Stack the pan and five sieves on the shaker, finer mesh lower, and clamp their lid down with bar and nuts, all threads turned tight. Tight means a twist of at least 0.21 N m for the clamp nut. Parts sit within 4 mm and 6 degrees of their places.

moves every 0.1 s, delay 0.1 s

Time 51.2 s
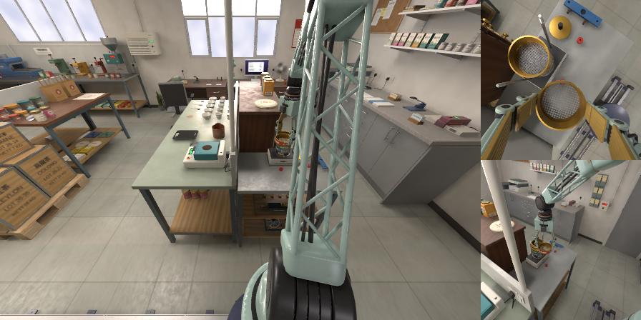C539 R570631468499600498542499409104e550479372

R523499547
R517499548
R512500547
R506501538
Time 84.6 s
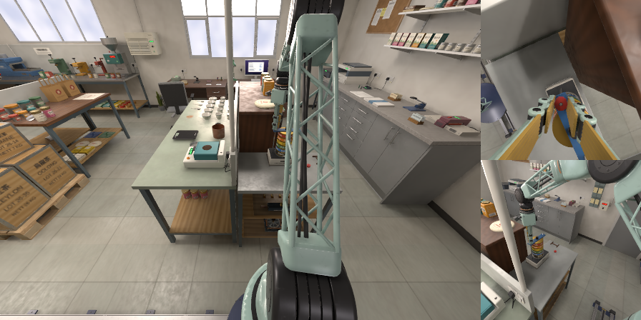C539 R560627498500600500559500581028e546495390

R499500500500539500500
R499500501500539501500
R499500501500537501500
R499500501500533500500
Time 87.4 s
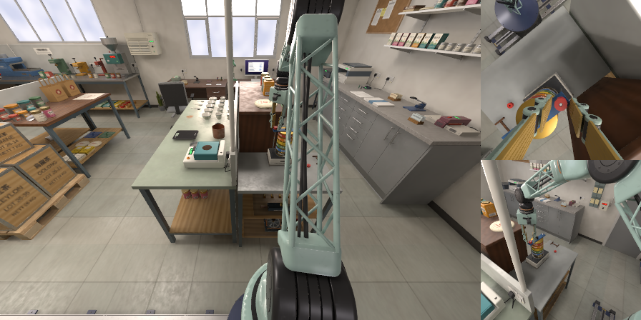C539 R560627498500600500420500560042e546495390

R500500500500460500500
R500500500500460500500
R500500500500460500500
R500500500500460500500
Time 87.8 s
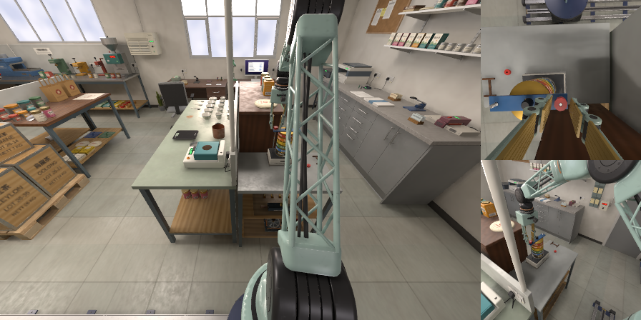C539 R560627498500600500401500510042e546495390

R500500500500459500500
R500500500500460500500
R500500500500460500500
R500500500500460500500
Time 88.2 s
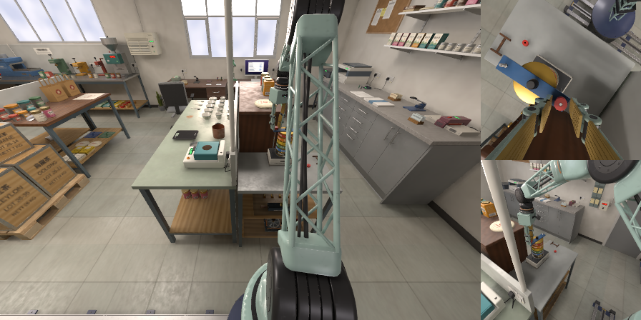C539 R560627498500600500418500443042e547495390

R500500500500460499500
R500500500500460499500
R500500500500460500500
R500500500500460500500
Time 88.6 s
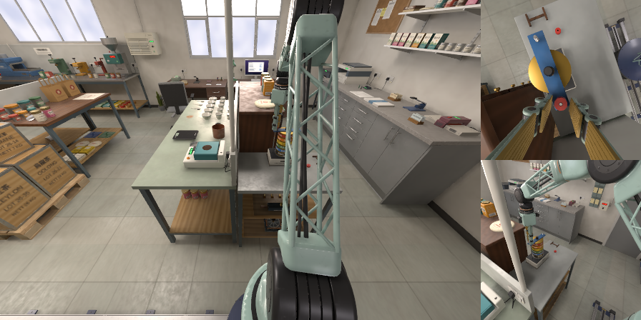C539 R560627498500600500459500409042e546495390

R500500500500460500500
R500500500500460500500
R500500500500460500500
R500500500500460500500
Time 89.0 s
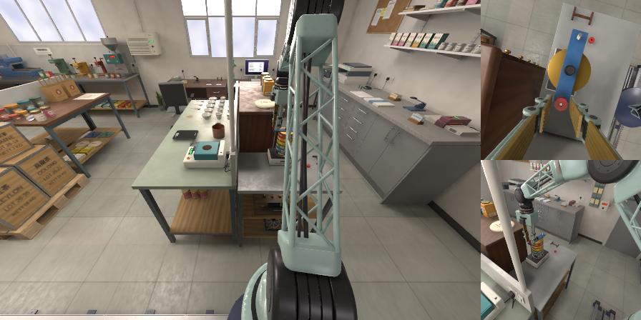C539 R560627498500600500527500404042e546495390

R500500500500460500500
R500500500500460500500
R500500500500460500500
R500500500500462500500
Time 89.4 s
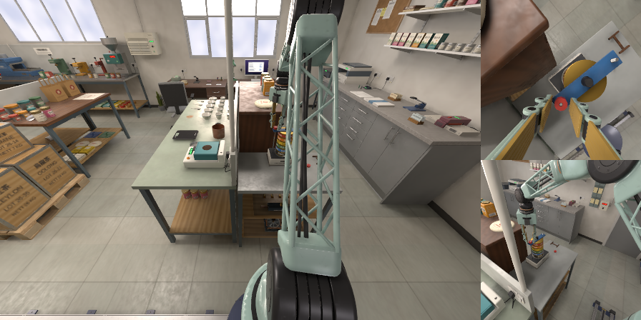C539 R560627498500600500578500438042e546495390

R500500500500466500500
R500500500500476500500
R500500500500490500500
R500500500500498500500
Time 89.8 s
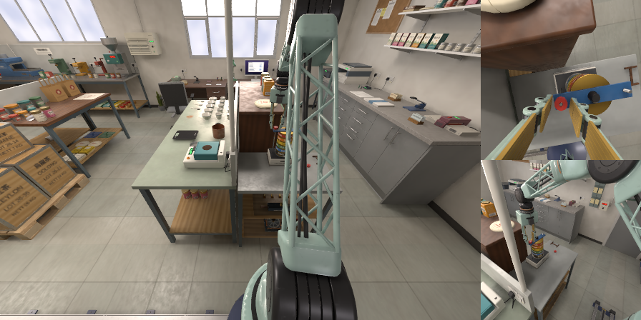C539 R560627498500600500595500470042e546495390

R500500500
R500500500500501500460
R500500500500501500460
R500500500500500500460
R500500500500500500467
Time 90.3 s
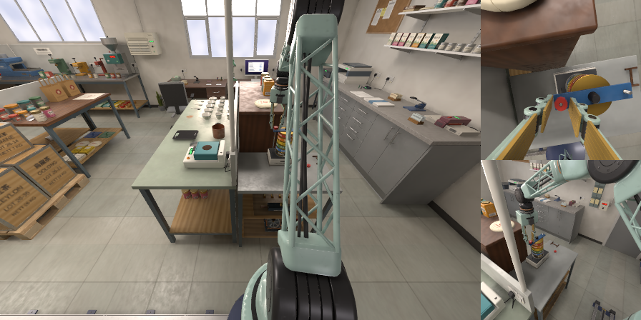C539 R560627498500600500595500470033e546495390

hold
hold
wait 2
R500500500500513500500
R500500500500527500500
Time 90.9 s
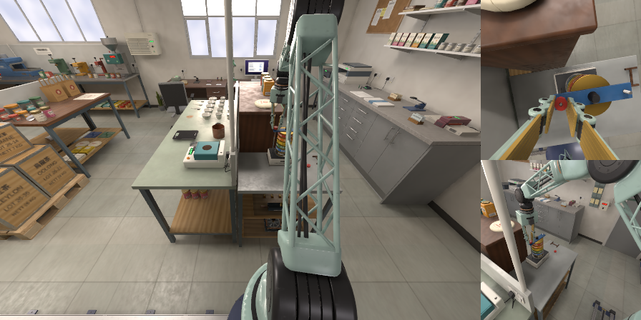C539 R560627498500600500595500470027e546495390

R500500500500534500500
R500500500500538500500
R500500500500540500500
R500500500500540500500
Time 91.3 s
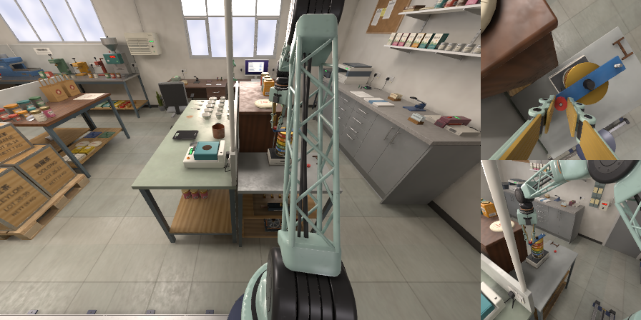C539 R560627498500600500564500423027e546495390

R500500500500540500500
R500500500500540500500
R500500500500540500500
R500500500500540500500
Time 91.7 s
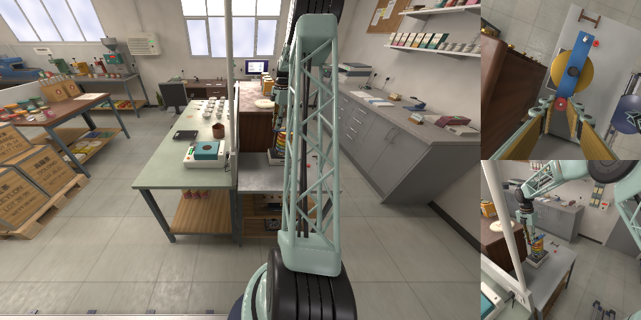C539 R560627498500600500507500400027e546495390

R500500500500541500500
R500500500500541500500
R500500500500540500500
R500500500500540500500
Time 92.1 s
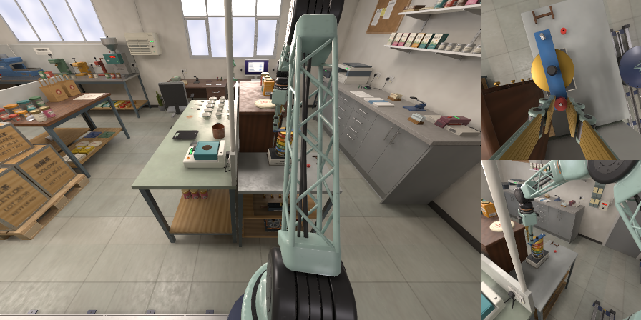C539 R560627498500600500453500412027e546495390

R500500500500540500500
R500500500500540500500
R500500500500540500500
R500500500500540500500
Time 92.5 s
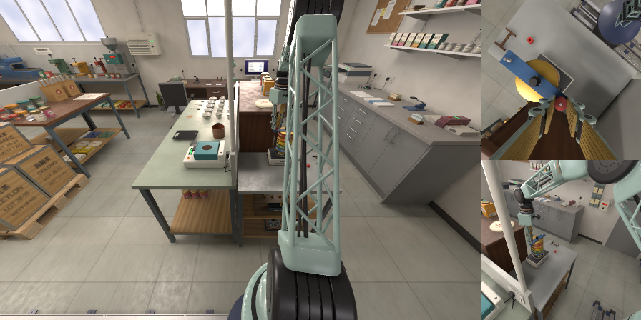C539 R560627498500600500411500455027e546495391

R500500500500540500500
R500500500500540500500
R500500500500540500500
R500500500500541500500
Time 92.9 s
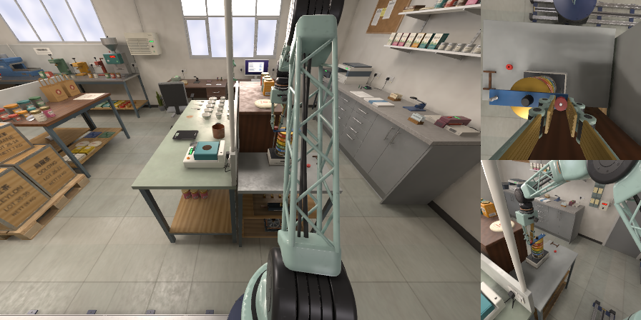C539 R560627498500600500401500515027e546495391

R500500500500541500500
R500500500500540500500
R500500500500540500500
R500500500500540500500
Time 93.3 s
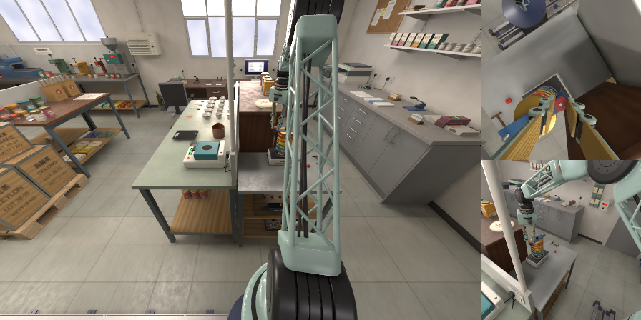C539 R560627498500600500435500576027e546495391

R500500500500540500500
R500500500500540500500
R500500500500540500500
R500500500500541500500
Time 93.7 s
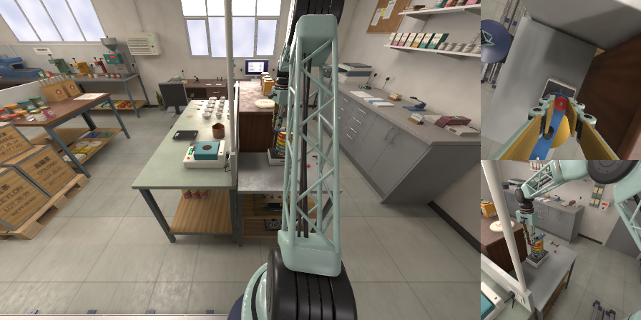C539 R560627498500600500483500599027e547495391

R500500500500541500500
R500500500500540500500
R500500500500540500500
R500500500500540500500
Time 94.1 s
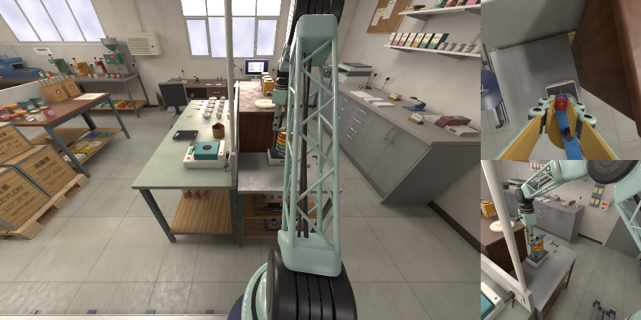C539 R560627498500600500551500586027e547495391

R500500500500540500500
R500500500500540500500
R500500500500540500500
R500500500500536500500
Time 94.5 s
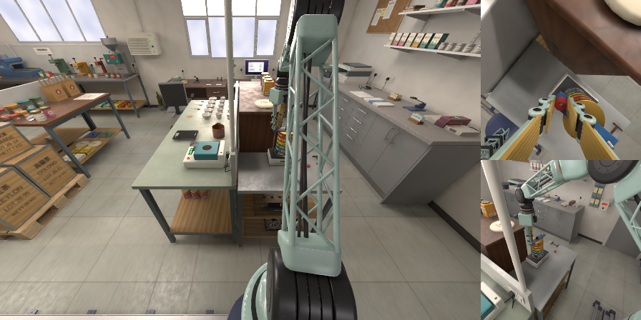C539 R560627498500600500588500547027e547495390

R500500500500530500515
R500500500500518500500
hold
hold
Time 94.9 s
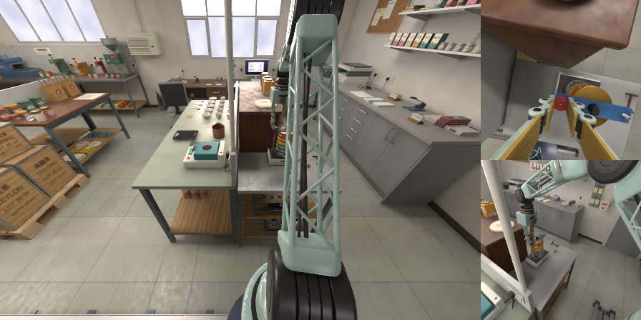C539 R560627498500600500600500504035e547495390

hold
hold
R500500500500498500500
R500500500500487500500
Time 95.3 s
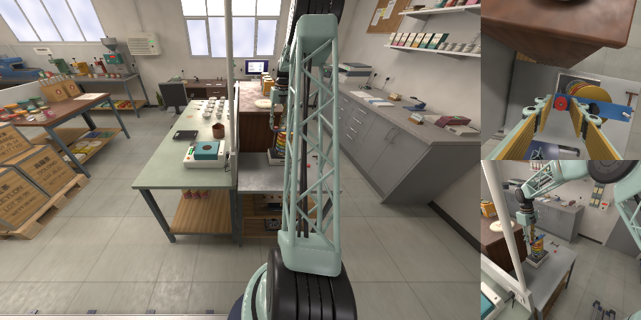C539 R560627498500600500600500505042e547495390

R500500500500474500500
R500500500500466500500
R500500500500462500500
R500500500500460500500
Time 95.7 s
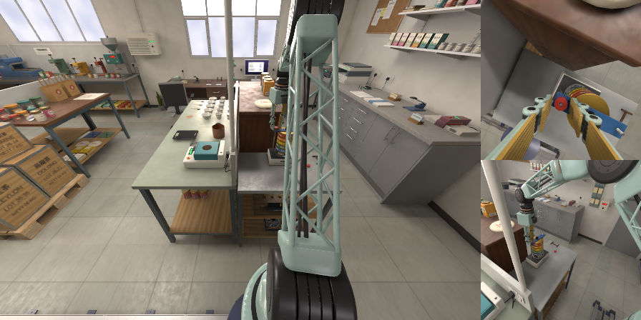C539 R560627498500600500592500538042e547495390

R500500500500459500500
R500500500500460500500
R500500500500460500500
R500500500500460500500
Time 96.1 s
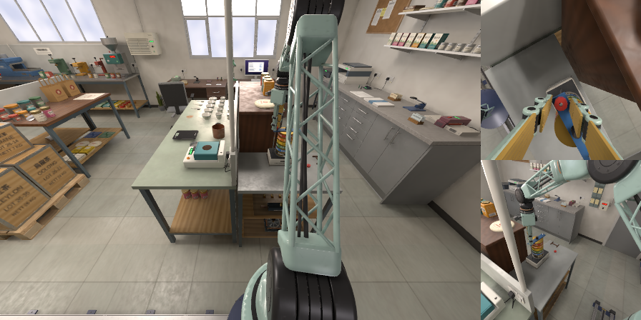C539 R560627498500600500546500589042e547495390

R500500500500460500500
R500500500500460500500
R500500500500460500500
R500500500500460500500
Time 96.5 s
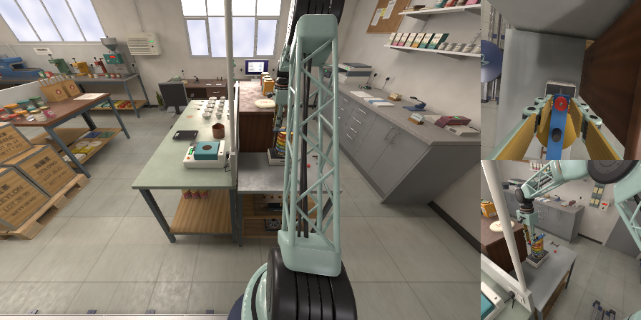C539 R560627498500600500493500600042e547495391

R500500500500460500500
R500500500500460500500
R500501500500460500500
R500500500500460500500
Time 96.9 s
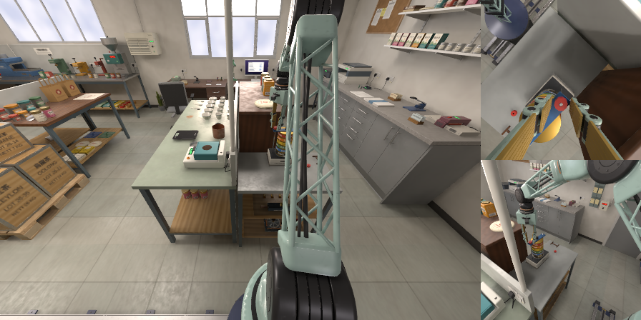C539 R560627498500600500436500577042e547495391

R500500500500459500500
R500500500500460500500
R500500500500460500500
R500500500500460500500
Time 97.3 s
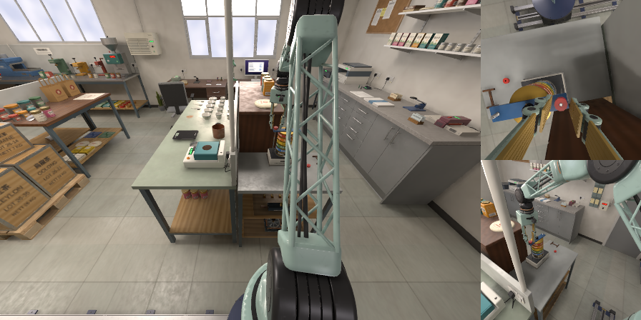C539 R560627498500600500403500525042e547495391

R500500500500460500500
R500500500500460500500
R500500500500460500500
R500500500500460500500
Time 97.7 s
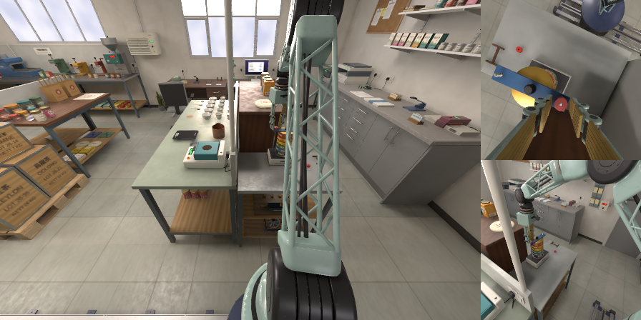C539 R560627498500600500407500464042e547495391

R500500501500460500500
R500500500500460500500
R500500500500460500500
R500500500501460500500
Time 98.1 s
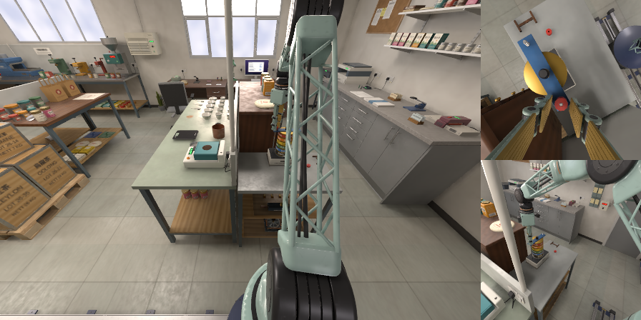C539 R560627498500600500445500416042e546495391

R500500500500460500500
R500500499500460500500
R500500500500460500500
R500500500500460500500
